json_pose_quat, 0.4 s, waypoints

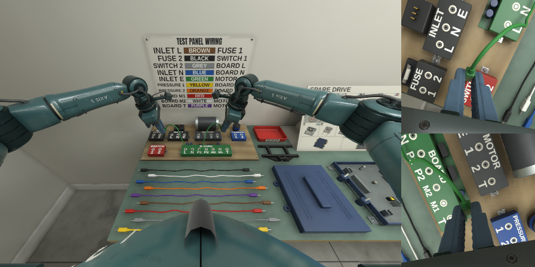R 561 -103 125, 9 23 -97, 99 -16 5, 10. L 551 167 124, 9 -22 -97, -98 -18 -5, 10. Base. Head 0 43. Camera 112 0 511, 73 0 -68, 0 -100 0
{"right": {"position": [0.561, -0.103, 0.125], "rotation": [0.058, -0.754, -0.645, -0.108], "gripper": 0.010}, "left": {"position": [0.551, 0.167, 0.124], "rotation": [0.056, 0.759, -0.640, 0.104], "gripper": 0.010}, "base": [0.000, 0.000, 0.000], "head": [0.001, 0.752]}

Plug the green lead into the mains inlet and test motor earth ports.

{"right": {"position": [0.597, -0.028, 0.101], "rotation": [0.214, -0.735, -0.579, -0.280], "gripper": 0.000}, "left": {"position": [0.599, 0.127, 0.097], "rotation": [0.207, 0.742, -0.573, 0.279], "gripper": 0.000}, "head": [0.000, 0.751]}
